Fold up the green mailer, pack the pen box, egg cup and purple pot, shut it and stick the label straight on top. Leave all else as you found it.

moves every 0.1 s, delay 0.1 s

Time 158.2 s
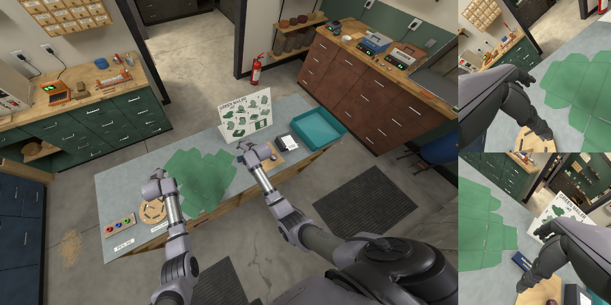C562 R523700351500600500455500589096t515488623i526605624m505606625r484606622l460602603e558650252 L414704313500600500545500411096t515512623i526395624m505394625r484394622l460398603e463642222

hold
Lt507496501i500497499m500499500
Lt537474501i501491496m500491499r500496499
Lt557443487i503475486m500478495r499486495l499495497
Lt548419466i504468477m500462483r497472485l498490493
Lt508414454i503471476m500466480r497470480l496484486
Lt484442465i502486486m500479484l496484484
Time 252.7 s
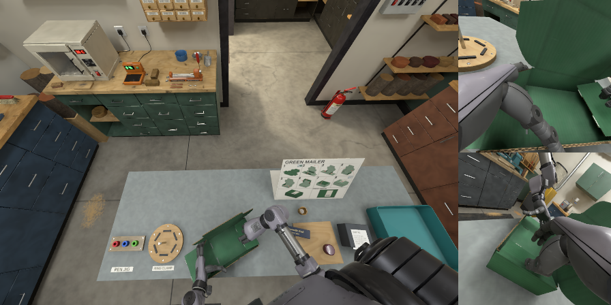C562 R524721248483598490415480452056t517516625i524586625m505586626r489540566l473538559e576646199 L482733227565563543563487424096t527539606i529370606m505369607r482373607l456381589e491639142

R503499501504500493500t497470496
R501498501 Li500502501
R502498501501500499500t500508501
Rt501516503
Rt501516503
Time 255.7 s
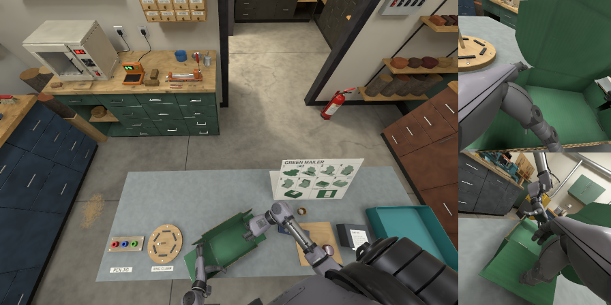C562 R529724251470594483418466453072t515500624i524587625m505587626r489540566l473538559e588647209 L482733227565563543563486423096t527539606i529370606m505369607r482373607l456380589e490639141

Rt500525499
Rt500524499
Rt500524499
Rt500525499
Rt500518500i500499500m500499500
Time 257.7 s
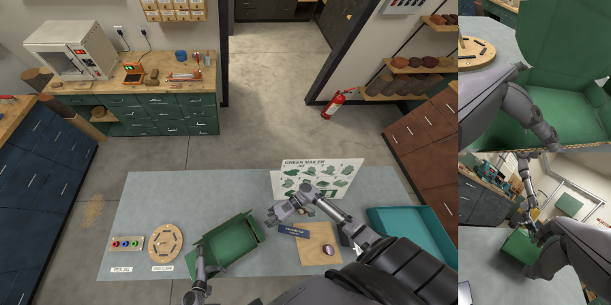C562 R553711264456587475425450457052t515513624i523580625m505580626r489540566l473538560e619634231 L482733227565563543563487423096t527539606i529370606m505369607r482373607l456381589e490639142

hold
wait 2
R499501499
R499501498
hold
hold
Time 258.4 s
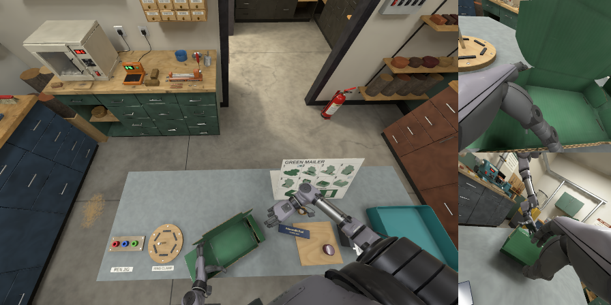C562 R553711263457587475425450457052t515513624i523580625m505580626r489540566l473538560e618634231 L482733227565563543563487423096t527539606i529370606m505369607r482373607l456381589e491639142

R497509497497500505500
R494517495494500510500
R492520494493500512500
R492519494493500512500
R490519493494500511500
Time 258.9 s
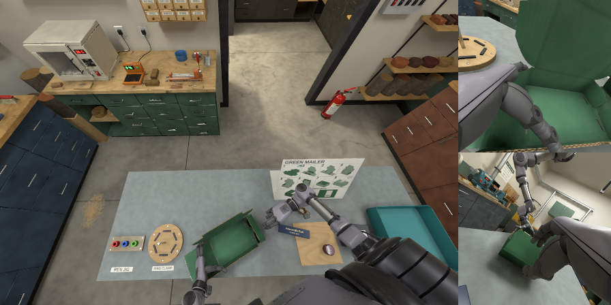C562 R550719261442575468435434463052t515513624i523580625m505580626r489540566l473538560e607643234 L482733227565563543563487423096t527539606i529370606m505369607r482373607l456381589e491639142

R489517493495500508500
R487513492496499505500
R485510491498499503500
R484506491
R485503491
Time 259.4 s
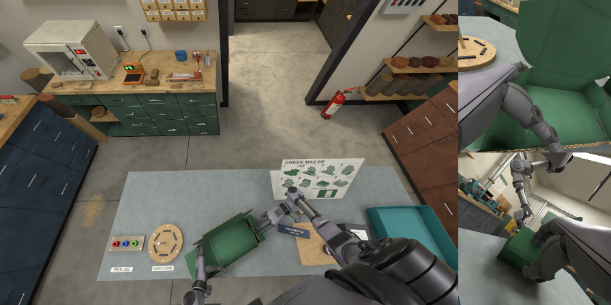C562 R542725256435567463442425467052t515513624i523580625m505580626r489540566l473538560e595649237 L482733227565563543563487423096t527539606i529370606m505369607r482373607l456381589e491639142

R486503492
R487503493
R488503494500500499500
R490503494501500498500
R491502495502500496500
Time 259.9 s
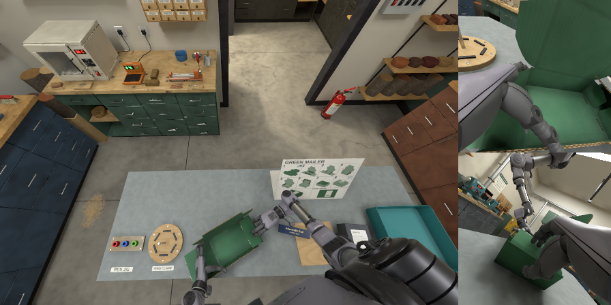C562 R535727252436568463441427466052t515513624i523580625m505580626r489540566l473538560e591650233 L482733227565563543563487423096t527539606i529370606m505369607r482373607l456381589e491639142

R491500495503500494500
R490499494505500492500m500500499
R490498494506500491500
R490498494507500489500
R490499494507500487500t500501500
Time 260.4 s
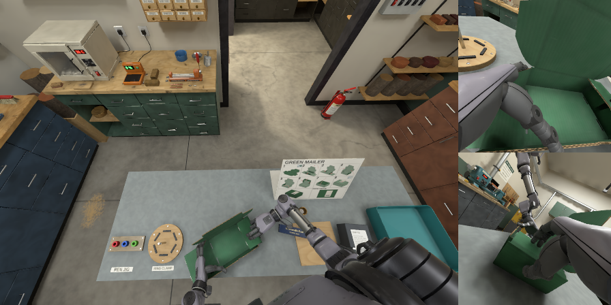C562 R530727249449580470431441460052t515513624i523580625m505580624r489540566l473538560e591649221 L482733227565563543563487423096t527539606i529370606m505369607r482373607l456380589e491639142

R490500494508500487500t500506500i500498500m500498501r500500499l500500499
R491501495508500487500t500508499i500496499m500497500r500500498l500500498
R493502496507500488500i500496500r500500497
R495503497507499490500t501507499i500496500m500496499l500500498
R497503497505499492500t501506500
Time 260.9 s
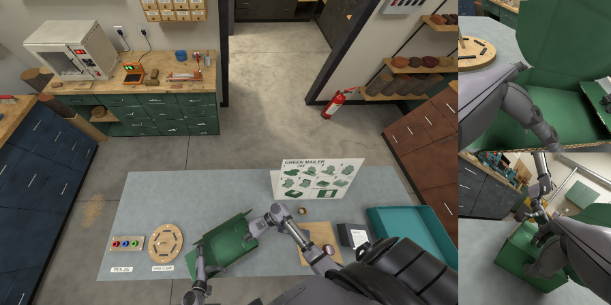C562 R527728248469593482420464453044t515518624i523577625m505578625r489540564l473538558e584648208 L482733227565563543563487423096t527539606i529370606m505369607r482373607l456381589e491639142

R499502498504499493500i500497500m500497500r500501499
R500503499504500493500t500506500i500496500m500497500
R499504499503500494500m500497500
R499503499502500497500t501505499i500496499m500497500
Rt501506499i500496499m500497500
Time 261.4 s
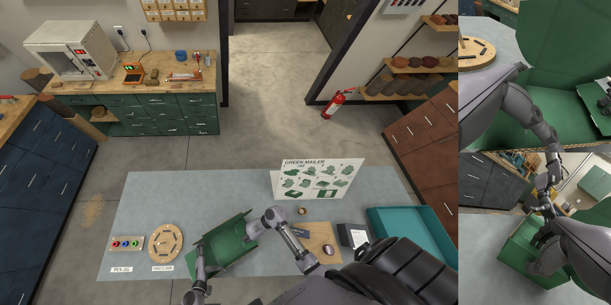C562 R527729247479597488417476450037t515521624i523573625m505574625r489541562l473538557e579648204 L482733227565563543563487423096t527539606i529370606m505369607r482373607l456381589e491639142

R500501500
hold
Ri500498500l500500499
Rr500500499
R499502500501500498500
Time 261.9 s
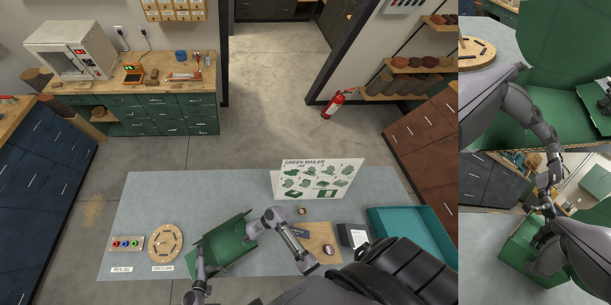C562 R527729247479597488417476450035t515522624i523572625m505573625r489541562l473538556e579648204 L482733227565563543563487423096t527539606i529370606m505369607r482373607l456381589e491639142

R499503501503500495500
R500503501503500495500i500497500m500498500r500500501
R501503501503501496500t500505500m500497500l500500501
R501503502503500496500i500497500
R502502502502500496500i500496499m500496499
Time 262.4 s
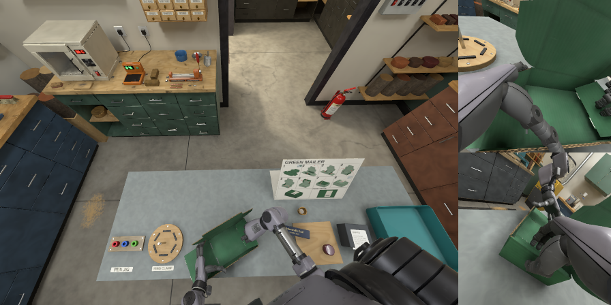C562 R527730248487599493415485450031t515526624i523571625m505572625r489541563l473538557e575647201 L482733227565563543563487423096t527539606i529370606m505369607r482373607l456381589e491639142

R502502502502500496500t499504499i500495499m500496499
R503502502502500497500
R503502503502500498500t500502500m500496499
R504502504
R504501504499500501500t501502500i500497500m500498500
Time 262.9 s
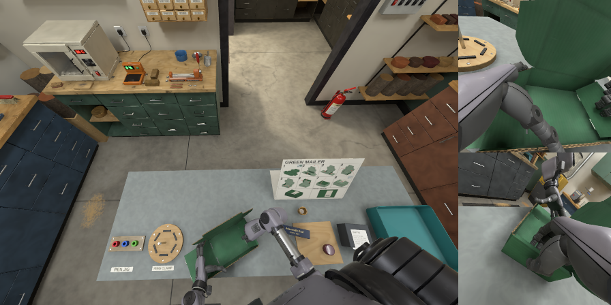C562 R529731249491599495414490450026t515529623i523570625m505570625r489541563l473538557e574647200 L482733227565563543563487423096t527539606i529370606m505369607r482373607l456381589e491639142

R505499504498500504500i500496500m500497500
R506499504496500507500
R506499503495500509500t500501500m500497499
R505498503494500510500
R505499503494500510500t500502500i500495499m500496499
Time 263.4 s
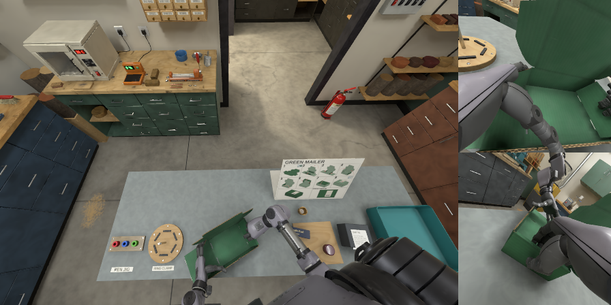C562 R530731250478597487417475451025t515531623i523571626m505570625r489541563l473538557e583648207 L482733227565563543563487423096t527539606i529370606m505369607r482373607l456381589e491639142

R504500503495500509500t500504499i499493499m500494499l500500499
R504500502495500508500t500505498i499492498r500500499
R504500502496500507500t500506498i499491498m500493498
R504500503497500506500t501505499i499491498m500493498
Rt501505499m500493497
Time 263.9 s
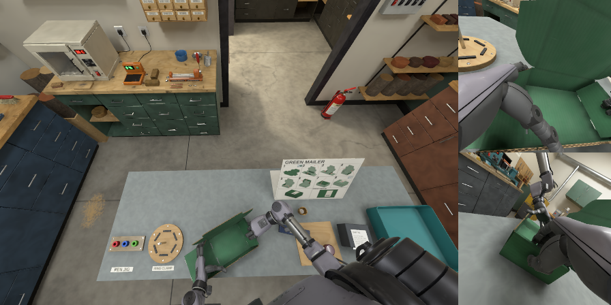C562 R530730250464591480421459454017t516536622i522568625m505568625r489541562l473538556e588648214 L482733227565563543563487423096t527539606i529370606m505369607r482373607l456381589e491639142

R503500502499500501500t501506498i499491498m500492497r500500499l500501499
R502500501t500507498i499490498m500492497
Rt500508498
R502499501t501509497i499490497m500492497r500500499
Rt501511496i499490497m500492497
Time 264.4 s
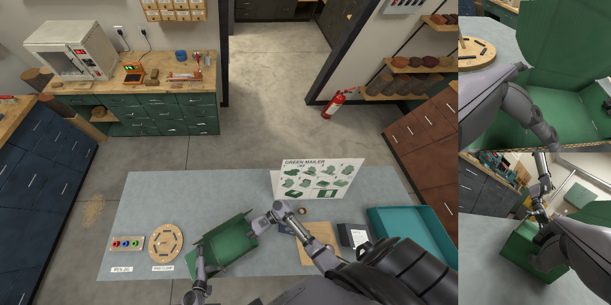C562 R530730250464591479422458454012t515538622i522565625m505565624r489541561l473539555e589649215 L482733227565563543563487424096t527539606i529370606m505369607r482373607l456381589e491639142

R502499501500500501500t501512496i499489497m500491497l500500499
R502499501497500504500
R502500501495499508500t502514495i499488497m500490497r500501499
R502500502495499509500t502516494i499487496m500489496
R502499502495500508500t502517493i499486495l500500499
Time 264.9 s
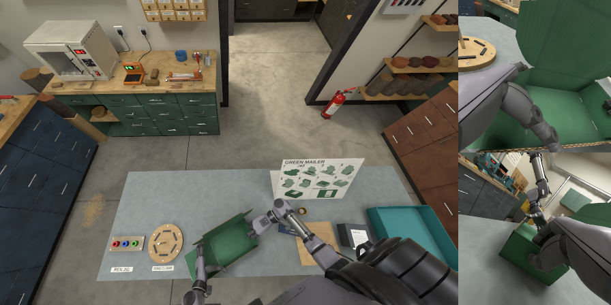C562 R530730250456586474426449456011t515539622i522564626m505564625r488542559l473539554e589649220 L482733227565563543563487423096t527539606i529370606m505369607r482373607l456381589e491639142

R501499501497500505500t502518493i499485495m500488495r500500499
R501499501t502519492m500487494
hold
Rt503521491i499483494m500486493
hold
Rt503522490i499482494m500485493r500500499l500501499
Rt503523489
Rt503524488i499481493m500484492r500501499
hold
Rt504525487i498480492m500483491l500500499
hold
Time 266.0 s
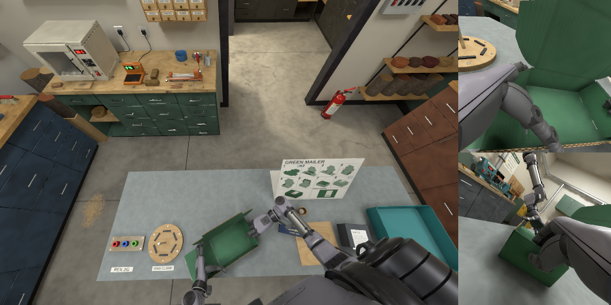C562 R530730250452583472428445457010t515540622i522564626m505564626r488543557l472540551e589650222 L482733227565563543563487424096t527539606i529370606m505369607r482373607l456381589e491639142

Rt504527487i498479492m500482491r500500499
Rt504528486m500481491
R502498501t504529485i498478491m500481490
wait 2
R500496498505502496500t503522490i499483494m500485493
R498494496511503492500t501508497i500494498m500495498
R497496496514504491500t500500499i500501500m500501500
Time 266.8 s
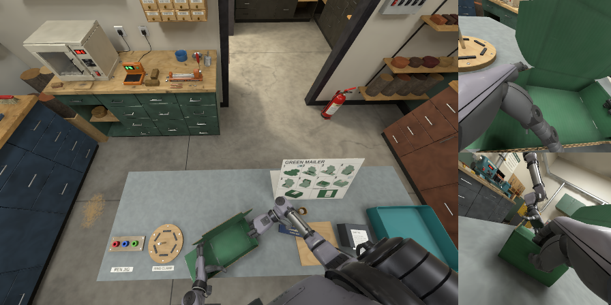C562 R530729250456587477425450456010t515539622i522564626m505564626r488543556l472540551e591648216 L482733227565563543563487424096t527539606i529370606m505369607r482373607l456381589e491639142

R497499497515504491500t500500499
R497501496516504492500t500501499i500502500m500502500
R497502495517503494500
R497503496517503495500t500501500i500502500m500503500
R497504496517503496500t500494501i500505500m500506500r500499503l500499502
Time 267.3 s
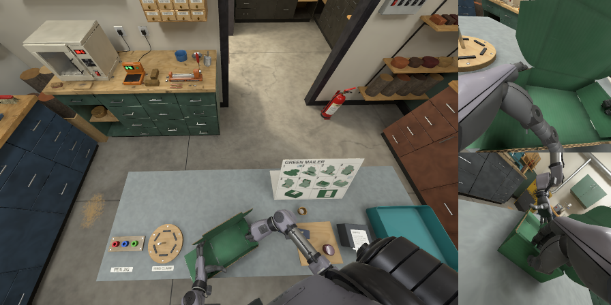C562 R529730249469595507417476450018t515535622i522568626m505567626r488543556l472540551e587643198 L482733227565563543563487423096t527539606i529370606m505369607r482373607l456381589e491639142

R496506496518503497500t501491501i500504499m500505499r500499505l500499504
R495507497518502497500t501491501i500501499m500501499r500499505l500499505
R496508497518501497500t501492501m500498499r500499505l500499505
R497509497518500497500t500499501i500500499m500499500r500499505l500499504
R497509498517500496500t500508499i500497499m500498499r500499502l500500501
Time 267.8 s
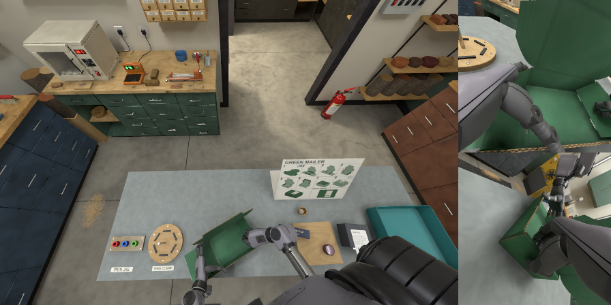C562 R528733249475589539414498449033t515523624i523573625m505570625r489541563l473538558e578638185 L482733227565563543563487423096t527539606i529370606m505369607r482373607l456381589e491639142

R497507499515500496500r500500499l500500499
R499504499509500498500
Rt501508499i500497500m500499500r500500498l500500498
R500501500t501508498i500497500m500498500
R500502501500500500500t501509498i500496500m500498500
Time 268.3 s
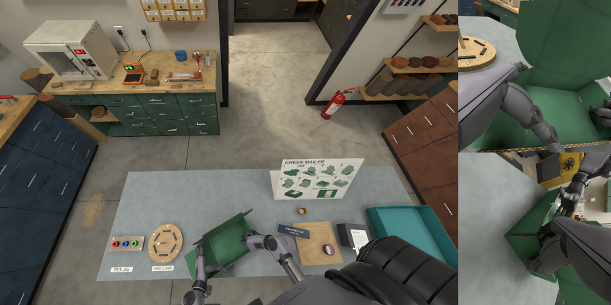C562 R527735249479581554414511450027t515527624i523571624m505568624r489540563l473538557e575636182 L482733227565563543563487423096t527539606i529370606m505369607r482373607l456381589e491639142

R500501501t501510498i500495500m500497500r500501499
R501500501t502511497i500495499m500497499
R502500501t501512497i500494499m500497499
R502500501t501512497i499493499m500497499r500500499l500501499
R502500501t501512497i499492498m500497499
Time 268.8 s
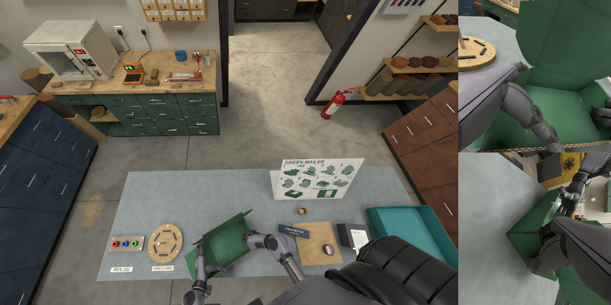C562 R528735250479581554414511450020t515532623i522569625m505564623r488541562l473538556e576636182 L482733227565563543563487423096t527539606i529370606m505369607r482373607l456381589e491639142

R502500501t502513497i499490498m500495499
R503500502t502513496i499489497m500494498r500500499l500500499
Rt502514496i499488497m500493498
R503500502t502514495i499487497m500492497
Rt502515495m500491497
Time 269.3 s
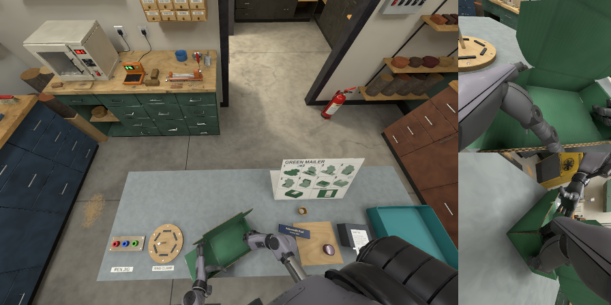C562 R529735250478581554414510450019t515534623i522569625m505565624r488541560l473539554e577636183 L482733227565563543563487423096t527539606i529370606m505369607r482373607l456381589e491639142

Rt502516494i499486496r500500499
Rt502517494i499485496m500490496l500500499
hold
Rt502519493i499484495m500489495r500501499
hold
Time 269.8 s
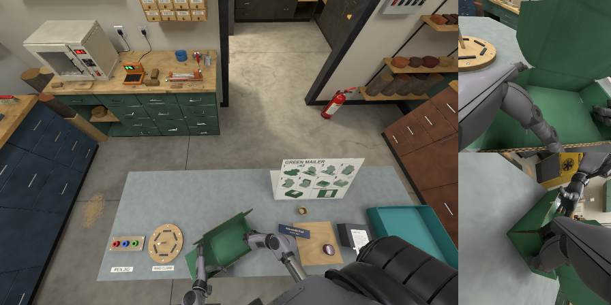C562 R529735250478582554414510450018t515534623i522569625m505565624r488541559l473539554e577636183 L482733228565563543563487423096t527539606i529370606m505369607r482373607l456381589e491639142

Rt503520492i499483495m500488495l500501499
Rt503521491m500487495
Rt503523491i499482495m500486495r500500499
Rt503524491
R501500501t504525490i499483495m500487495
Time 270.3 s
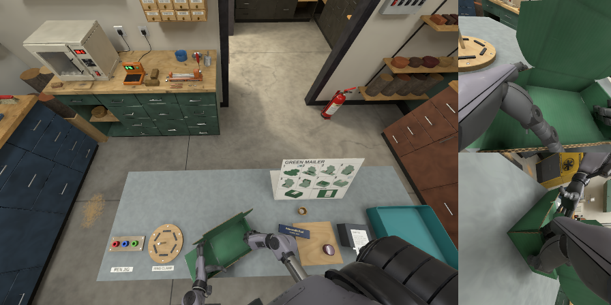C562 R529735250478581554414510450011t515537623i522564624m505561623r488542558l472540553e577636183 L482733228565563543563487423096t527539606i529370606m505369607r482373607l456381589e491639142

Rt504526489i499484495m500487495
Rt504525488i499486495m500487494l500500499
Rt504526487i499486495m500487494r500501499
R499499499496500502500t504523490i499488496m500490496
R500497500490500505500t503517493i499492497m500493497r500501499l500501499
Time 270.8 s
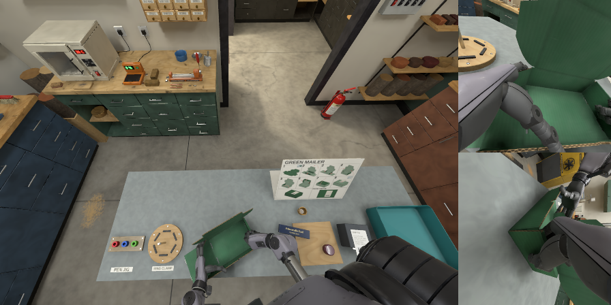C562 R529735250478582553414510450004t515539623i522559624m505557623r488543557l472540552e578637184 L482733227565563543563487423096t527539606i529370606m505369607r482373607l456381589e491639142

R500496501485500505500t502514495i500495498m500495498r500500499
R500496501482500504500t502511496i500496498m500496498
R500496501481500500500t502508497i500498499
R500496500481499496500t502507498i500499500m500497498
R499496500483498493500t502506498i500499500
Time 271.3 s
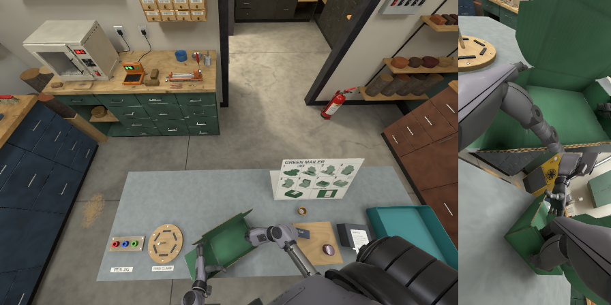C562 R529734250475593527414491450006t515537623i521558624m505558623r488543556l472540551e582642193 L482733227565563543563487423096t527539606i529370606m505369607r482373607l456381589e490639142

R499497501484498491500i500500501m500498499
R499499501485498490500t502507498i500499500
R499502501485498489500
R499506501489499492500
R499509500495500497500t501506499
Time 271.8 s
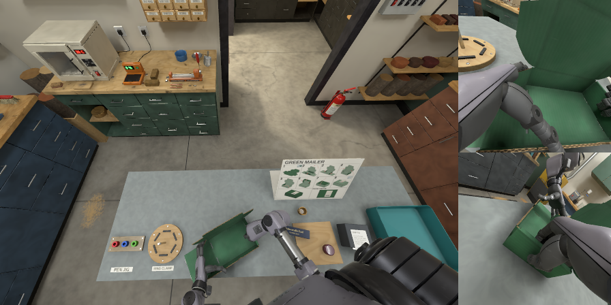C562 R530734250491600498414491449006t515537623i521559624m505558623r488543556l472540551e575647201 L482733227565563543563487423096t527539606i529370606m505369607r482373607l456381589e491639142

R500510499
Rt500508498m500500501
R501507499499500499500
R501505499
R501504499
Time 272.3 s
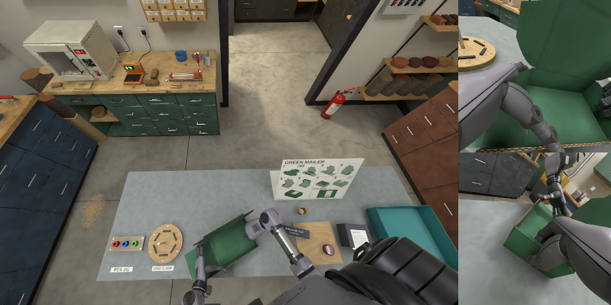C562 R529734250492600497414491449007t515536624i521558624m505558624r488543555l472540551e574648202 L482733228565563543563487423096t527539606i529371606m505369607r482373607l456381589e491639142

hold
R500504499t501507498
hold
Lt492494505
L499500501500502500500t492495504
L497495501496503497500t491497502i500499499m500499499r500497498l499497496
L494490501494504494500t492499501i500497499m500498499r500496496l499497497
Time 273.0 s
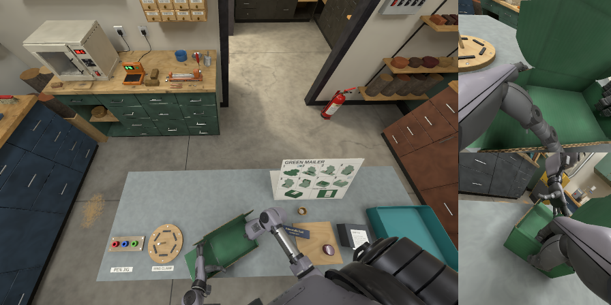C562 R530734250492600496414491449007t515536624i521558624m505558624r488543555l472540551e574648202 L482732227568563539561482423096t522537607i529371606m505369607r482372607l456380589e491639142

L492487501492504493500t494501499i500497498m500498499r500496496l499495493
L482487496492507495500t496501499r500497497l499496495
L467489489494511499500r500498498l499497496
Rt501508498m500498500 L456489483496516503500
L457489480498519505500
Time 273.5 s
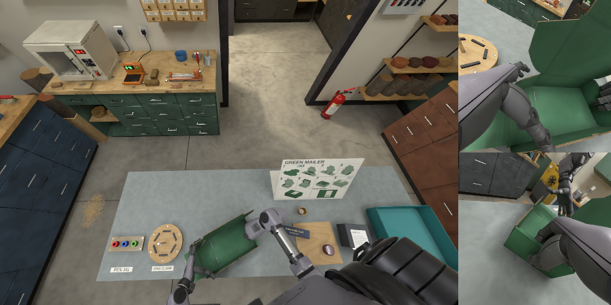C562 R529734250492600496414491449007t515537624i521559624m505558624r488543555l472540551e574648202 L469725223576563518546469417096t515537607i529368604m505367606r481367602l455375582e478640138

Ri500498500 L458490478500522507500
Rm500499499 L460491477502523508500
L466492476503524510500
L475494476505524511500
L489496478508523511500
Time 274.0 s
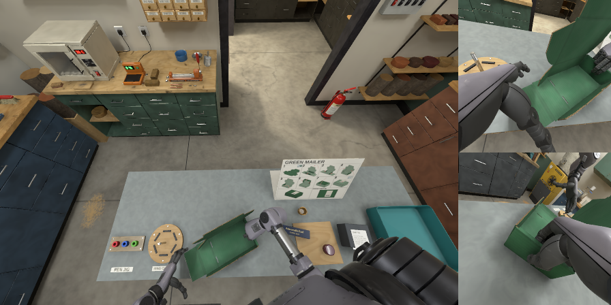C562 R529734250492600496414491449006t515537624i521558625m505558624r488543555l472540551e574648202 L449721209565575490510478403096t515537607i529368604m505367606r481367602l455375582e451636131

L501499479510521511500
L512502480512520511500
Ri500498499 L517503481514520511500
Rt500507498 L521504481515520511500
L522504481515520511500
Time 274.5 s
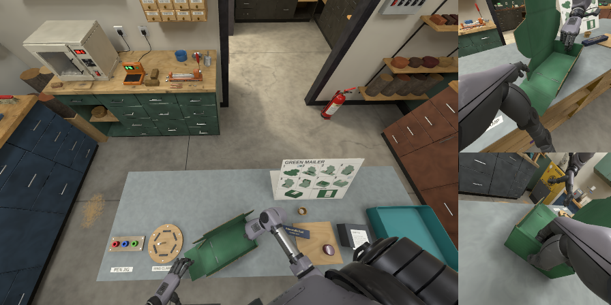C562 R529734250492600496414491449006t515537624i521558625m505558624r488543555l472540551e574648202 L454722198542590488474500404096t515537607i529368604m505367606r481367602l455375582e454630124

L523504481515520511500
L522504482515519511500
L522504481515519511500
L522504480515520511500
L515503486511514508500
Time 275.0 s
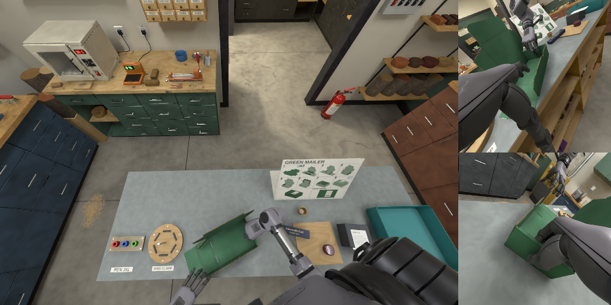C562 R529734250492600496414491449006t515537624i521559624m505558624r488543555l472540551e574648202 L465724188520598504439516423096t515537607i529368604m505367606r481367602l455375582e464625118

L507502493505506503500
hold
hold
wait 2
L499500500
L498500501
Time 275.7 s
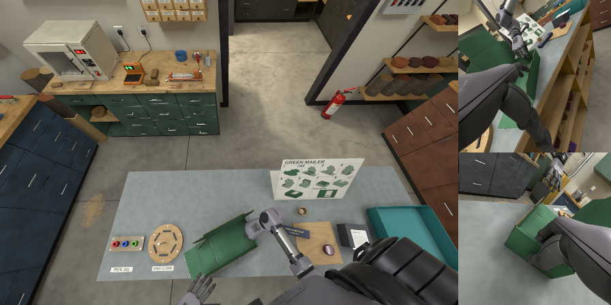C562 R529734250492600496414491449006t515537624i521559624m505558624r488543555l472540551e574648202 L467725187518598507434518427096t515537607i529368604m505367606r481367602l455375582e465624118

hold
L499500500
hold
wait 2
Lt511493505i500499499m500499500
Lt544465511i500497498m500496501r500498500
